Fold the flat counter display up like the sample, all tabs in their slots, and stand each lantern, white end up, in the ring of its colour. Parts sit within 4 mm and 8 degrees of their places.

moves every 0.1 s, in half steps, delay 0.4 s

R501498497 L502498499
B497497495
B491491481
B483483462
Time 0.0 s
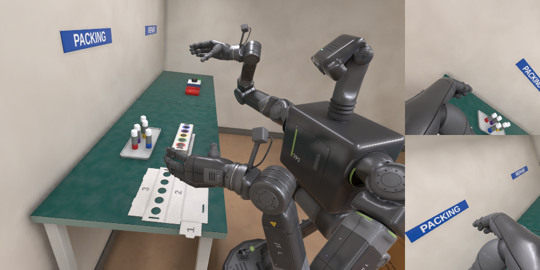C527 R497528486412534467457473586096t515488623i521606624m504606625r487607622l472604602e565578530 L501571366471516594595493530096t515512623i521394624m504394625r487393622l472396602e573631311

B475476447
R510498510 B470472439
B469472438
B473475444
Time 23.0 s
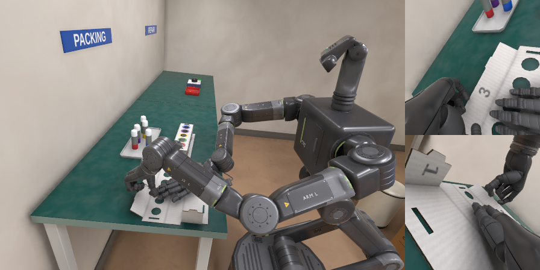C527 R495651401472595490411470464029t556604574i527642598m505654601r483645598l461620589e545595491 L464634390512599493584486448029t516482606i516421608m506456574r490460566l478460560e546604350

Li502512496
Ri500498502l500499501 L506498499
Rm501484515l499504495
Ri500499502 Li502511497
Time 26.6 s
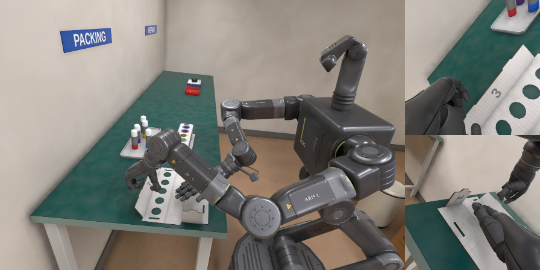C527 R519641393480598491411478460029t556604574i527644597m504652604r482645598l461621588e543589487 L465626386513599496593486467026t516482606i517425607m506456574r490460566l478460560e547603347

R504538503i500500499m501498503
Rl499502497
Ri501497504r501495505l499501498
Ri501497504m502494508r501494507
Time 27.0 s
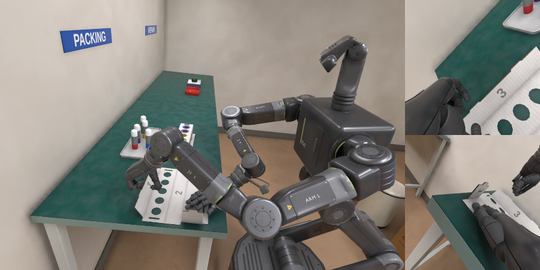C527 R526650390479597490412477460033t556604574i526646595m503657597r482647595l461620589e544595482 L466624384513599498597487480026t516482606i517425607m506456574r490460566l478460560e547603347

Ri501496505m502493509
Ri501495507m502492509r502493508l499500498
Ri501494507m502492510r502493509l499500498
Ri501493508m502491510r502492509l499500498
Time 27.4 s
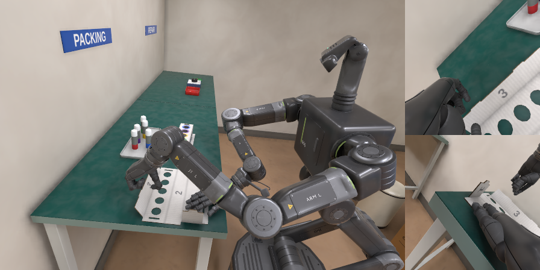C527 R526652390475596489412473460035t556604574i526648591m503659595r482649592l460623585e545598482 L466624384513599498597487482026t516482606i517425607m506456574r490460566l478460560e547603347

Ri501492509m502490511r502492510l499500497
Rm502490511r502492509l499501496
Ri501492509m502488513 L502500499
Ri501492509m502487514r502491510l501500501
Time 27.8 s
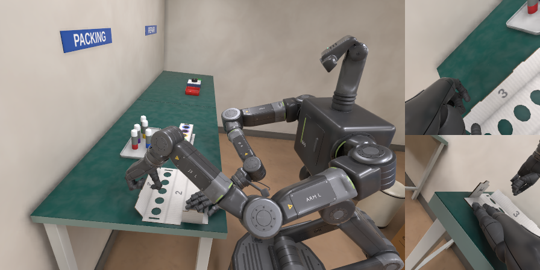C527 R525652390475596489412472460034t556604574i527647593m504658596r482648593l460623586e545598482 L466624384513599498597486482026t516482606i517425607m506456574r490460566l478460560e547603347

Ri501491510l501499503
Rm502487514r501490510 L500498500t510495502i499494504m500500503
Ri500491510m502487514r501490510l500500501 Lt530481503i500476509m499494525r500501511l500500502
Ri500491510m502488512r501490510 Lt546461495i504450501m497457550r497484541l498497524
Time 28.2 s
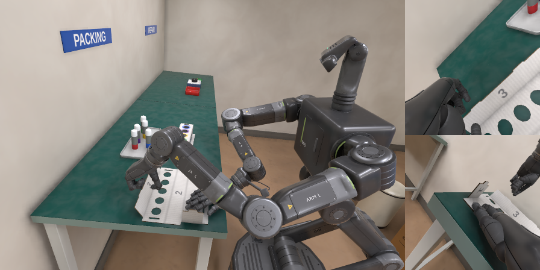C527 R525652390474596488412472461032t556604574i527646594m504657597r482647594l459623582e545598482 L466624384513599498597486482026t516482606i517425607m506456574r490460566l478460560e547603347

Ri500491510m502488513 Lt542445480i507447490m499404532r494436551l489466544
Rm502488513r501490510 Lt518439468i508463485m502401500r493403522l485428529
Ri500492509r501490511 Lt494451470i507483488m498436477r494415489l484423499
Ri500490509m502486514 Lt492473479m499484489r499464485l490459489
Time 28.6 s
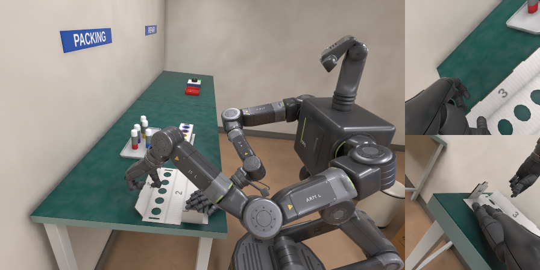C527 R525651390474596488413471461031t556604574i527644596m504655599r482646596l460623585e545598482 L466624384513599498597486482025t537471610i516408615m504455592r490461574l478461562e547603347

Rm502485514 Lt495491492i502504502m498501501r500491493l498488492
Rm502485515 Lt499499501i499524512m500518511r501506504
Lt501502503i497545511m500540512r502525510l501512506
Ri500491509 Lt501504506i498545501m500551504r504547507l504531507
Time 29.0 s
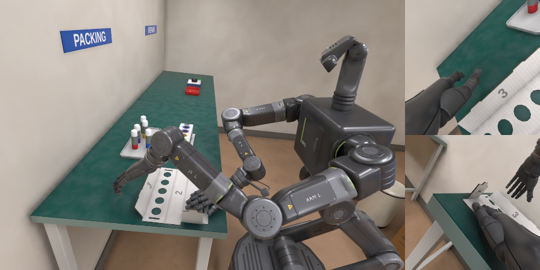C527 R525651390474596488413471461031t556604574i527644596m504655600r482645596l460623585e545598482 L466624384513599498597486482036t569408581i524361602m506353609r483370610l464396599e547603347

Rm502485514 Lt502504504i499533493m500544493r503548497l505539500
Lt501503504r502530493l504531494
Rm502485515r502491509
Rm502485515 Li500502499r500504497l501506498
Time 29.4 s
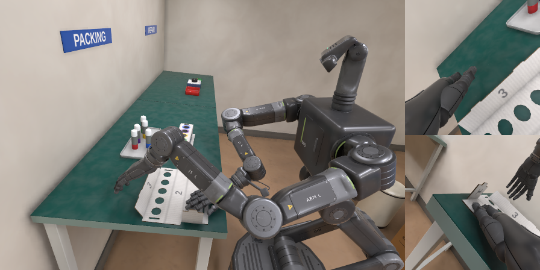C527 R525651390474596488413471461030t556604574i527643597m504654601r482645598l460623585e545598482 L466624384513599498597487482006t563400575i524386612m505372618r483372610l462387594e547603347

Lt516512501l499504503
Ri499491509m502485514 Lt521517500l501504503
Rm502484515 Lt523521499l503504502
Ri499492508m502485514r501491508 Lt522524497l504504502
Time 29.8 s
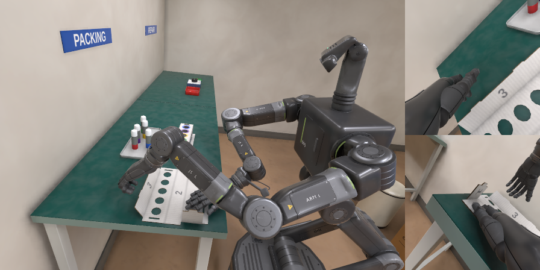C527 R525651390474596488413471461030t556604574i527643597m504654601r482645598l460623585e545598482 L466624384513599498597487482000t565404580i523419605m505416611r487420608l468429593e547603347

Rm502484514 Lt521527495l502504502
Rr501492508 Lt519528493l501502502
Rm502484515 Lt515530492l500500502
Ri499493508 Lt512530490l500498502
